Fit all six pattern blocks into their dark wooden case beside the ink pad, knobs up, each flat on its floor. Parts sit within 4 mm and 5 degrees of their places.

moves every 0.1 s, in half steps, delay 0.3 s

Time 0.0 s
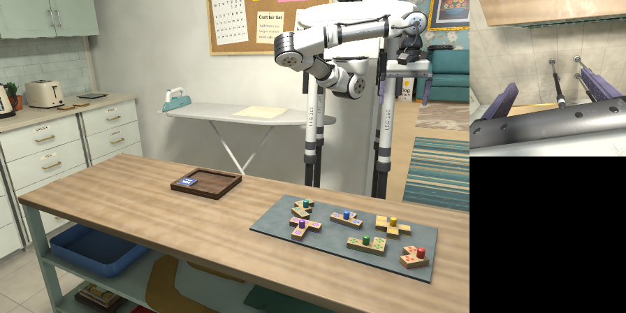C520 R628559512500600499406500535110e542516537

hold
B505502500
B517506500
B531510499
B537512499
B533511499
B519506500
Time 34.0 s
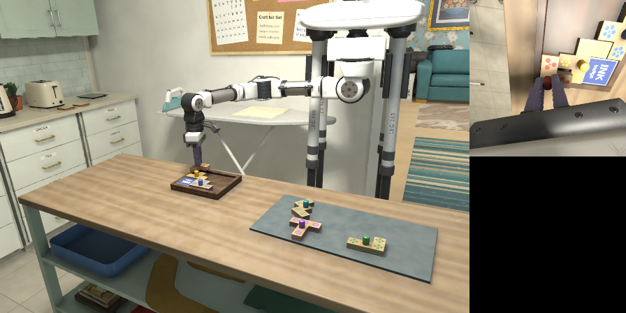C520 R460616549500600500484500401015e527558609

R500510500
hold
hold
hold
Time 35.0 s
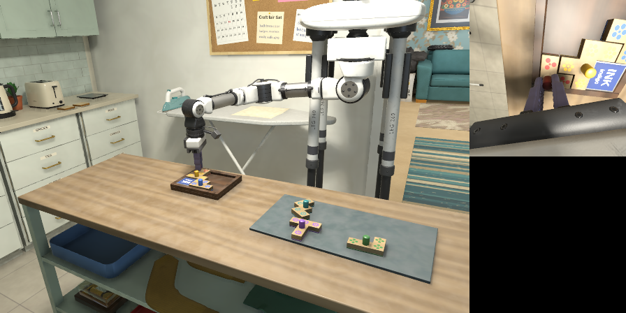C520 R460620549500600500484500401015e527561609

R500488500
R500468500e500478502
R502456499
R508458494
R519470482500500500505
R534482469
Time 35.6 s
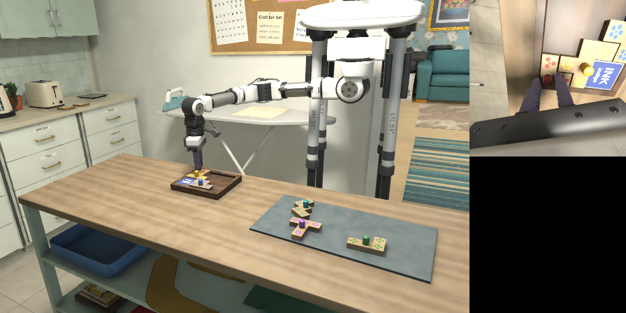C520 R460617549500600500484500401025e527559609

R552490453
R565496439e499496498
R576500429500502498500e496498491
R583500425e494500488
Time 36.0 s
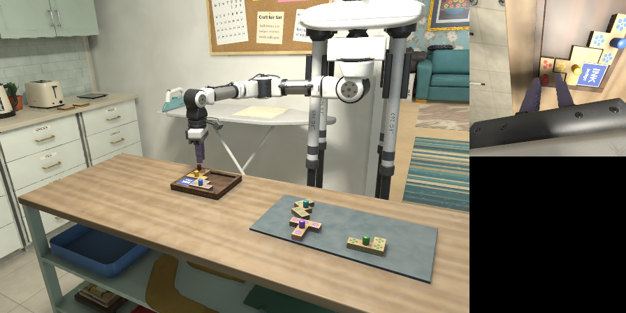C520 R464611545500600500484500401025e527556610

R586500421e489502477
R586500421e486504470
R586498420e485502466
R586502420498502500500e484504461
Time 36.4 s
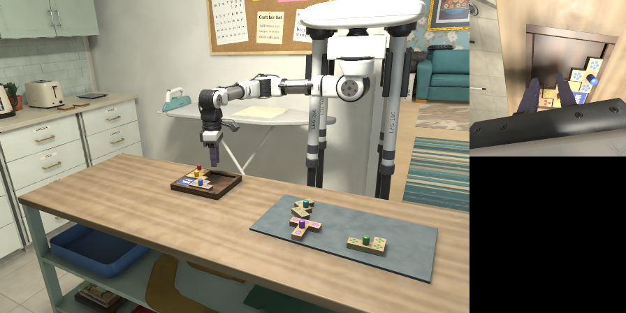C520 R479610532500600500483500401030e526556608

R586500420e482500453
R586500421e482502446
R586500421e482502438
R586500421e482498428
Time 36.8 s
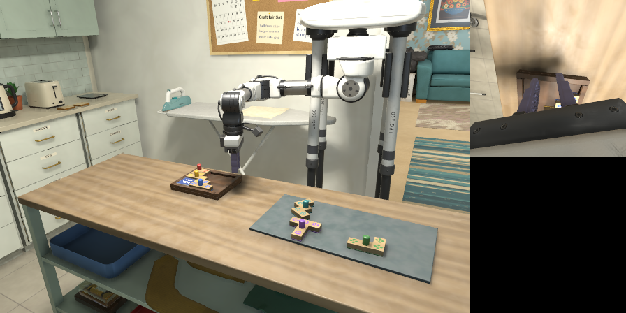C520 R497610515500600500482500402030e523557602

R586500421500502498500
R586502421
R586506421
R586510421500500500500e494502410
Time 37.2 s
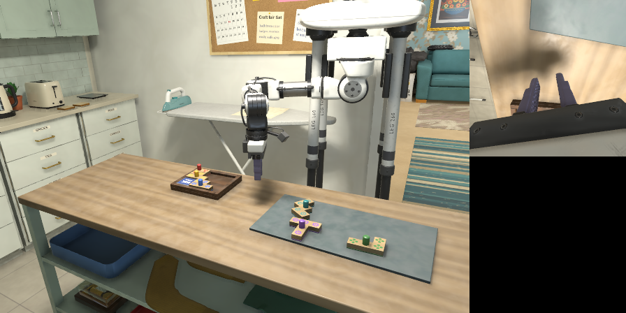C520 R513610501500600500482500402030e520556589

R581512426e500500414
R568512436e502502422
R555514451
R537512465
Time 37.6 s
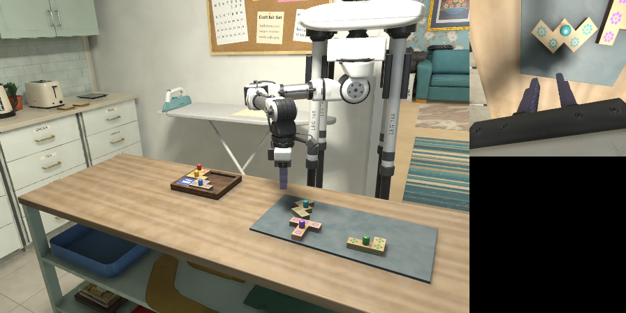C520 R534611482501600500481500402030e518558571

R519504480
R508504494
hold
hold
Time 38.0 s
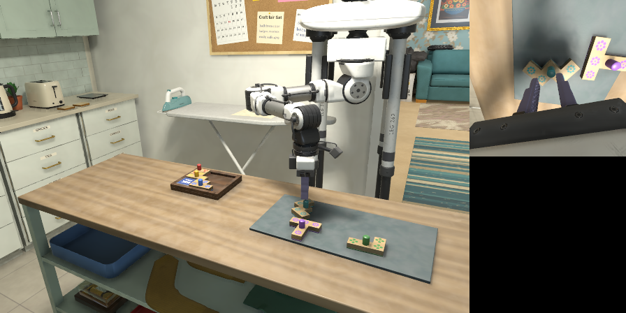C520 R546614472500600500481500402030e518558558

R496516499
R495530497500502502500
R495536497
R498532500500500500470
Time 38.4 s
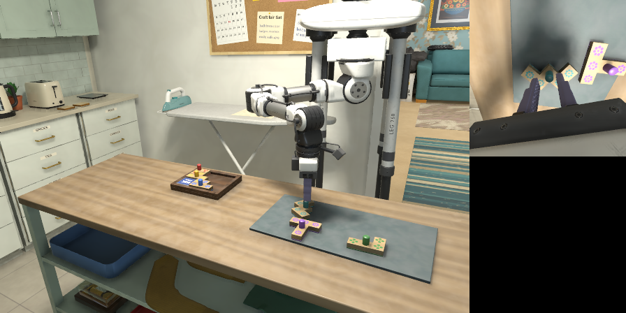C520 R547614471500600500481500402030e519559557

R500520502
hold
hold
hold
